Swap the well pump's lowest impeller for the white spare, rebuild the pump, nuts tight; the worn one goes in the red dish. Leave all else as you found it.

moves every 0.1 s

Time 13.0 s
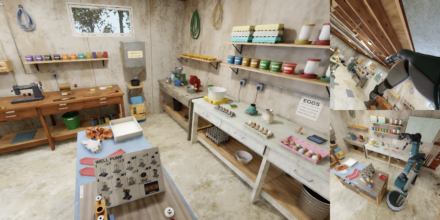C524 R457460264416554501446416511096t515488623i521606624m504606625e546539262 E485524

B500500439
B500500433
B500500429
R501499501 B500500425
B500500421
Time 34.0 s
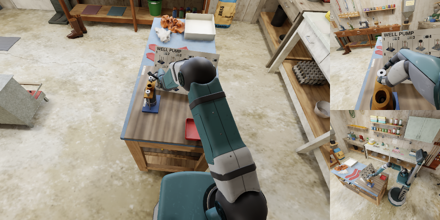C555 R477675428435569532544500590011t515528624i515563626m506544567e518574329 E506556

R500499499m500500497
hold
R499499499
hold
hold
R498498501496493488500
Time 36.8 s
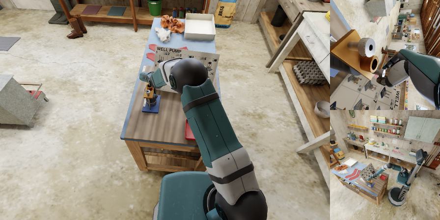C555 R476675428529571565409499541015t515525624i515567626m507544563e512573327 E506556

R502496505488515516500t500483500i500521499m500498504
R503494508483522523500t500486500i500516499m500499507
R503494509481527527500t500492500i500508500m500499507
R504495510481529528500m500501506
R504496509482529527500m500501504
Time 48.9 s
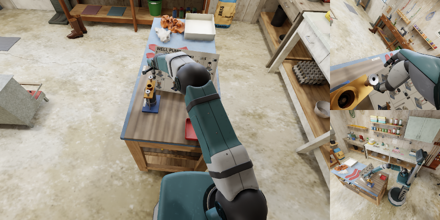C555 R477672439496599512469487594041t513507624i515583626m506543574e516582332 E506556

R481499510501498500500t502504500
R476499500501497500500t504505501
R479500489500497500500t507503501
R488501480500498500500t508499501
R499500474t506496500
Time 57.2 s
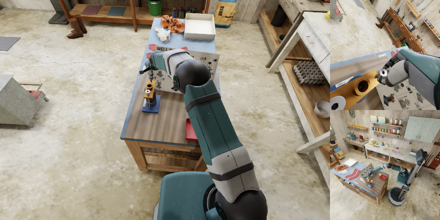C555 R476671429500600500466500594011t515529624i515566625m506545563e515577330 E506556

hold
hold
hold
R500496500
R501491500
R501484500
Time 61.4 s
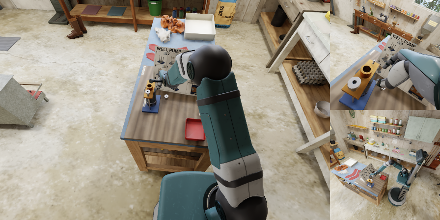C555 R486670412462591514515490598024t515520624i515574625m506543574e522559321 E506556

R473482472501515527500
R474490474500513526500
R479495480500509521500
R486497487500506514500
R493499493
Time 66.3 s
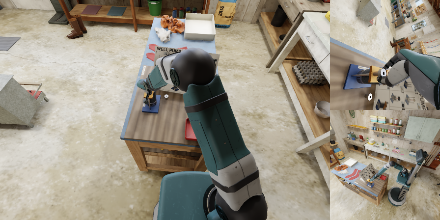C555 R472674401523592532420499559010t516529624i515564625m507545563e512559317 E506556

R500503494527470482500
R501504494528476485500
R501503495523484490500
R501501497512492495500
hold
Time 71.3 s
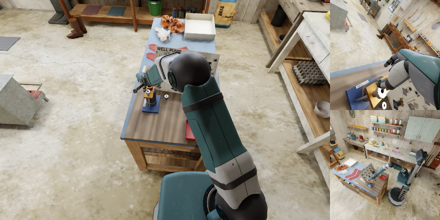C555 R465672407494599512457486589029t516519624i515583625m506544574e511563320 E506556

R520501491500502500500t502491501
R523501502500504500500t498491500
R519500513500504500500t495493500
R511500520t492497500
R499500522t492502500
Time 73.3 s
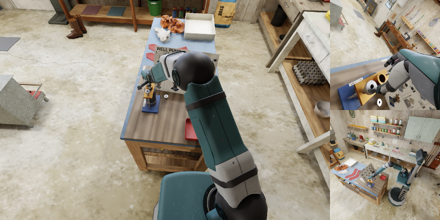C555 R469672413495599513461486591043t507505623i515583625m506544574e513565322 E506556

R481500488500496500500t507509500
R488501480t510503501
R501501478t510497501
R513501481t507493501
R523501488500503500500t504492501
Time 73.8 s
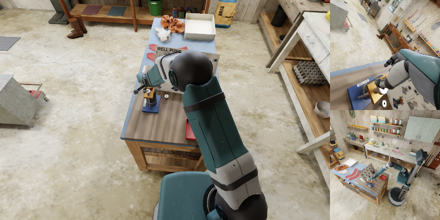C555 R466672406494599513457486589030t519518624i515583625m506544574e512561319 E506556

R528502495500504500500t499491501
R521502500500503500500t496492500
Rt495496500
Rt496500500
Rt497502500
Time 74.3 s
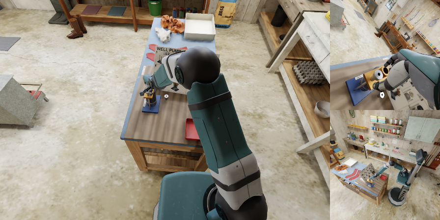C555 R473672405494599513461486591040t518508624i515583625m506544574e514559318 E506556

hold
hold
hold
R499500499
hold
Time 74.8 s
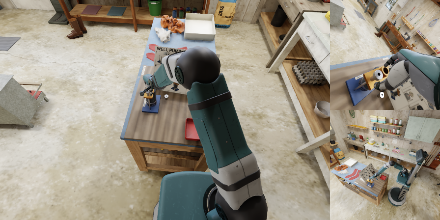C555 R474672405494599513461486591038t515510624i515583625m506544574e515559319 E506556

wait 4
R501500500
hold
R501500501
hold
hold
R501499512500501500500
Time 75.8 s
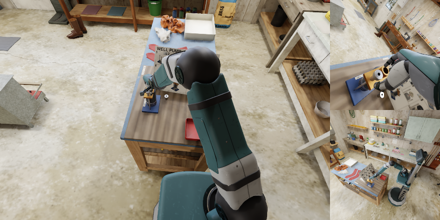C555 R474672405495599513461486591038t515510624i515583625m506544574e515559319 E506556

R500498522500502500500
R494498524500501500500
R487499519500499500500
R481500508500498500500t501502500
R477499498500497500500t503503500
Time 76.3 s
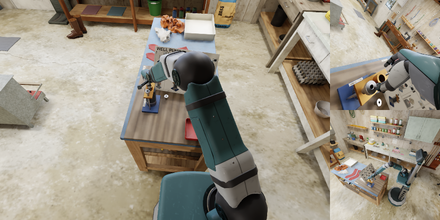C555 R469672414495599512461486591038t510510624i515583625m506544574e513565322 E506556

R477500486500496500500t506502500
R482501477500496500500t507498500
R499501473t506496501
R515500477501501501500t501497500
R528501489500504501500t499499500
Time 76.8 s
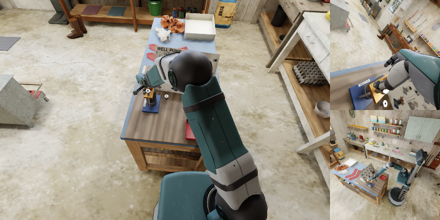C555 R466672404494599513457486589037t517511624i515583625m506544574e511561318 E506556

R530502501500505500500
R520502504t498500500
R508501503
hold
R501500500
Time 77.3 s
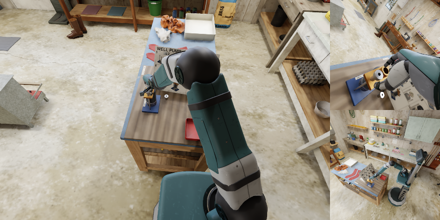C555 R474672405494599513461486591038t515511624i515583625m506544574e515559319 E506556

hold
hold
hold
R500499499497505504500t500506500i500494500
R501500498495511509500t500512500i500488500
R502500497493516513500i500488500
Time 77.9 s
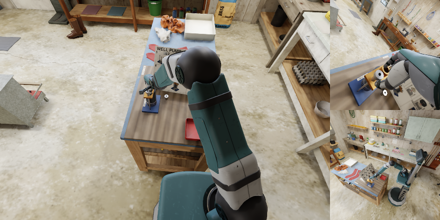C555 R474673404487599509471487595027t515518624i515576625m506543574e515559318 E506556

R502501496492518515500t500510500i500488500
R502500495492519515500t500497500i500488500
R501501495492518515500t501499500i500499500
R500501496493516513500t502503499i501498499m500500498
R501502496494514511500t501515498i501491497m501500497
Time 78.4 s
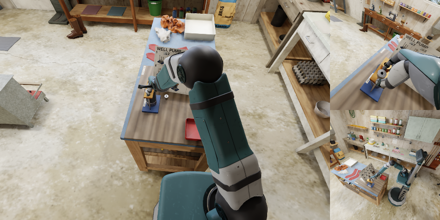C555 R473673401466594504502497600020t515520624i516567625m506544574e516558318 E506556

R501500498496508507500t500504500i499495500m501500500
R501500499t500507501i499502501m500500502
R501500499500500500500t501500500i500498499m500500501
R501501499500500500500t501506498i502492497m500500497
Rt501508497i502488496
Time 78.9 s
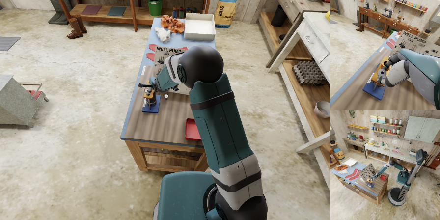C555 R473673401460592504510500600011t516528624i516565625m507544572e516558318 E506556

R500500500500498498500m500500497
R498499500500488489500t500510498i501488497m500500497
R496498501501477480500m500500497
R495498500504467473500m500500497
R495499499507461471500m500500497
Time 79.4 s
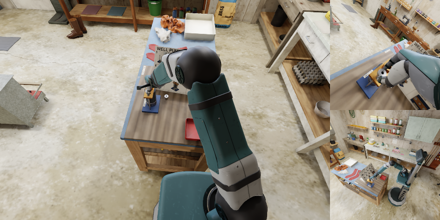C555 R473673401489599498473499596011t516528624i515564625m507544567e515558318 E506556

R495500497512459472500m500500497
R496500496515459474500
R497501495518463477500m500500497
R498501495518469481500
R499501497512481489500
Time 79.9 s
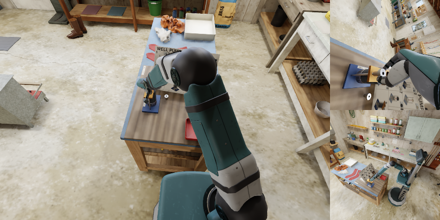C555 R472673401523593530421500561011t516528624i515564625m507544563e512558316 E506556

Rm500501499
hold
hold
Rt500505499i501494499
R500501500t501500500i500499500m500499500
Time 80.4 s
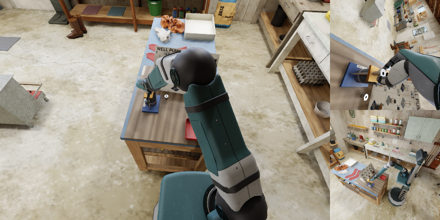C555 R472673401523592532419500559012t516528624i515565625m507545563e512558316 E506556

Rt500498500i500502500
R501500500499502501500t500496500i500504500
R502499502491514508500t500493500i500508500m500500503
R502498504484527516500i500509500m500499506
R502498505482534521500t499495500i500505500m499500509
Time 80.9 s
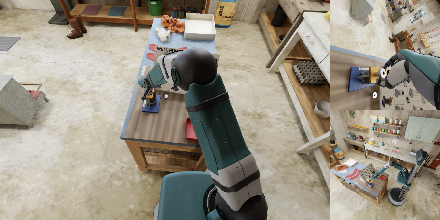C555 R472673401514598513437499577022t516521624i515574625m507543567e512558317 E506556

R503499504484534521500
R503499502491523514500m500501505
Rm500500503
Rm500500502
hold
Rt500506500i500494500m500500501
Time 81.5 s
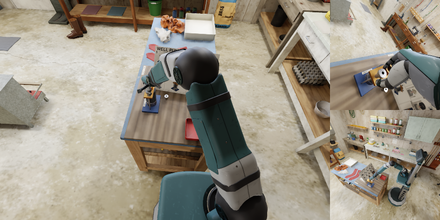C555 R473673401500600500460500591024t515519624i515574625m506543574e514559318 E506556

Rt500511500i500488500
Rt500511500
Rt500504500i500498500
Rt500502499i501497499m500500499
Rt501506498i502493498m500500497
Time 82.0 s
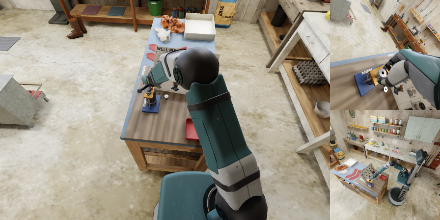C555 R473673401500600500459500591013t515527624i515567625m506543574e514559318 E506556

Rt501508498i502490497
Rm500500497
Rt501509498i501490498m500500497
Ri500491498m500500497
Rm500500497
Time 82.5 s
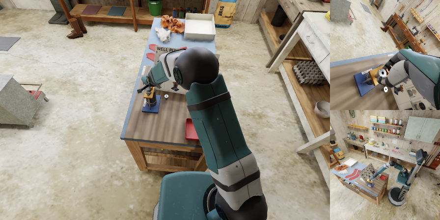C555 R473673401500600500459500591012t515527624i516565625m506543569e514559318 E506556

Rm500500497
R501498500
R501496500m500500497
R500495500
R500495500
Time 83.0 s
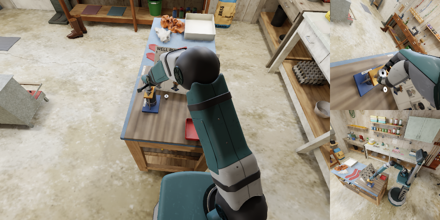C555 R473671401500600500459500591012t515527624i515565625m507543565e514558318 E506556

Rm500501498
hold
hold
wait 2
R500496499
R500491499
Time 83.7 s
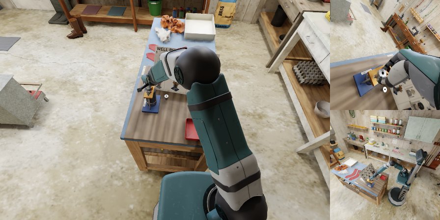C555 R473671401500600500459500591012t515527624i515565625m507544563e514558317 E506556

R500484499
R498480498
R489487490500497500500
R479499480499495500500
R473512474499494500500
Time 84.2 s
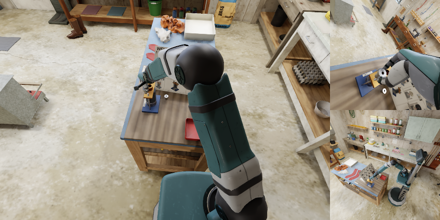C555 R468665397500600500456500590012t515527624i515565625m507544563e513554313 E506556

R471523472500493500500
R477535477500494500500
R484544484500496500500
R489551490500497500500
R492553493
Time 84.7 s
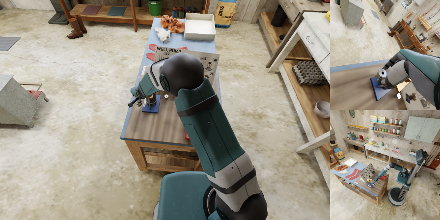C555 R458684387500600500448500586012t515527624i515565625m507544563e505563317 E506556

R493554493500499501500
R493553493500499501500
R495547495
R498538498500499500500
R500526499
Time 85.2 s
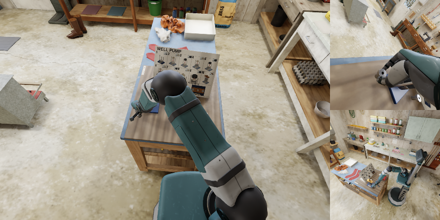C555 R455709385500600499447501585012t515527624i515565625m507544563e499581323 E506556

R500518499
R500510500
R500506500
hold
hold
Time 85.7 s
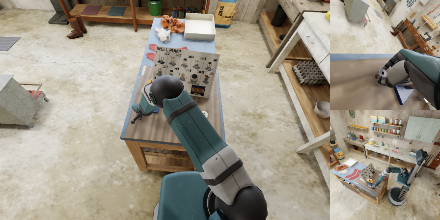C555 R455715385500600500447500585012t515527624i515565625m507544563e498586325 E506556

hold
R500502500t502507498i501494498
Rt500502500i500498500
Rt500499500i500501500
R500499500t500497500i500503500
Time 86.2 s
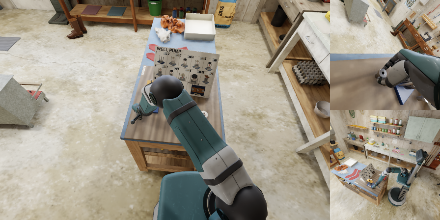C555 R455715385500600500447500585014t515526624i515566625m507544563e498586325 E506556

R500495500t500495500i500505500
R500490500t500492500i500508500m500499505
R501482500t500495500m500499507
R500477500i500504500m500499507
R500480500m500500506
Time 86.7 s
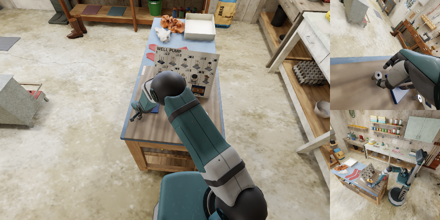C555 R455707385500600500447500585024t515520624i515574625m507543570e499581323 E506556

R500487500500500500500m500500504
R500494500
Rm500500502
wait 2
Rt500499501i500501501
Rt500493502i501509502m499501510
Rt500482502i501520501m498515535
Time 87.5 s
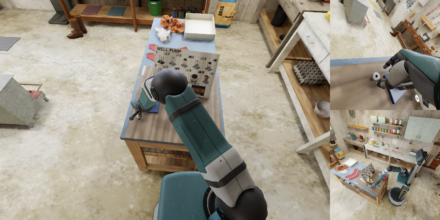C555 R455705384500600500447500585027t515518625i515577626m506543576e499578322 E506556

Rt501474499i504525499m497537547
Rt501476497i504521497m498558539
Ri505513497m500545519
Rt500492498m500528503
Rm500513499
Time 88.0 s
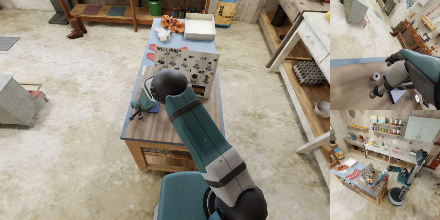C555 R455705384500600500447500585096t515489623i521605624m504599626e499578322 E506556

hold
hold
hold
hold
R499491507t500512502i500490502m500492501
R497481515500501500500t500517501i500483501m500487500
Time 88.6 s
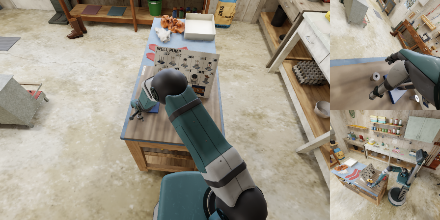C555 R455705385500600500447500585096t515488623i521606624m504606625e499577322 E506556

R494469525t500516501m500488500
R493461532500502500500t500512500i500489500m500488500
R493455536500502500500t500506500i500495500m500488500
R495455536500502500500t500507500i500494500m500489500
R502459533500503500500t500505500i500495500m500495500
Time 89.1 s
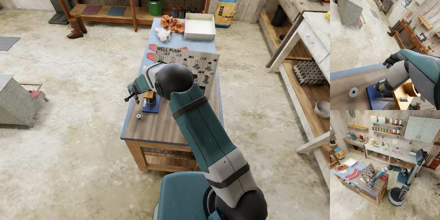C555 R452686399500600500449500586064t515508624i521586625m504586625e503573322 E506556

R512464529500504500500t500502500i500499500m501500500
R527470524500506500500t500506500i500496500m500499500
R538476519501507500500t500501500i500498500
R541481514501507500500t500505500i500496500m500497500
R538486511500506500500t500499500i500501500m500499500
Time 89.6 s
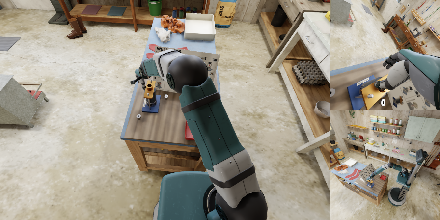C555 R465670412500600500458500591053t515514624i521581625m504582625e511566322 E506556

R529491508500505500500i500501500
R519495505500503500500
R510498502
Rt500499500
hold
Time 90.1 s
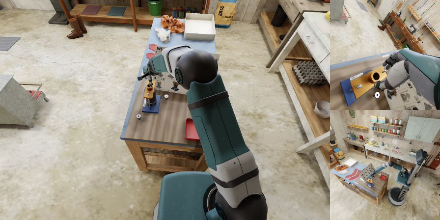C555 R474667415500600500463500593054t515513624i521581625m504581625e515563322 E506556

hold
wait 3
R500505500
R500511500
R500517501
R499520501
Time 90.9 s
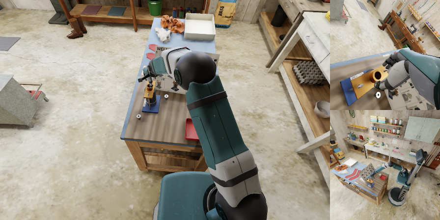C555 R474671415500600500463500593054t515513624i521581625m504582625e514566323 E506556

R500519500
R500516499
R500510500
R500507500
hold
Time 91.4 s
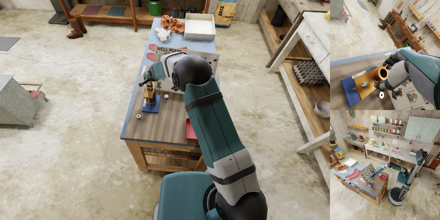C555 R474678415500600500463500593054t515513624i521581625m504582625e514570326 E506556

hold
hold
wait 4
Rt500512500i500488500m500488500
hold
Rt500512500i500488500m500488500
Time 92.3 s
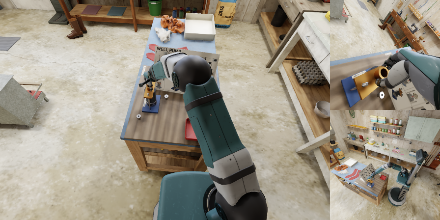C555 R474678415500600500463500593038t515520625i521573625m504573625e514570326 E506556

Rt500502500
Ri500499500m500499500
Rt501510497i500494498m500497498
Rt502521495i499488497m500494498
Rt502527492i499483495m500492497
hold
Rt502526492i500483495m501491497
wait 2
R500496500
R500491500
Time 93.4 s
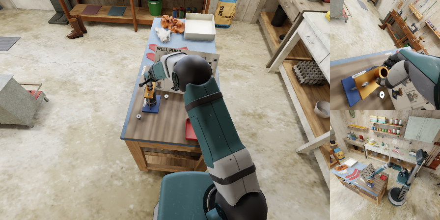C555 R474678415500600500463500593032t516523624i522570625m505570625e514570325 E506556

R500482500
R500473500
R502467497
R504468492
R511476481500501500500
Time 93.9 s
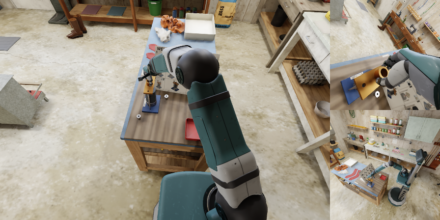C555 R475666412500600500463500593032t516523624i522570625m505570625e516562321 E506556

R518485469
R525491459500501500500
R528495454500502500500
R526501454
R520506457
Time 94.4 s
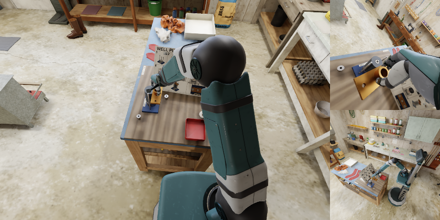C555 R487664391499600501465499594032t516523624i522570625m505570625e521548310 E506556

R511516464499499499500
R503525470499498499500
R494536477499497500500
R487544482499496500500
R482549485499495500500
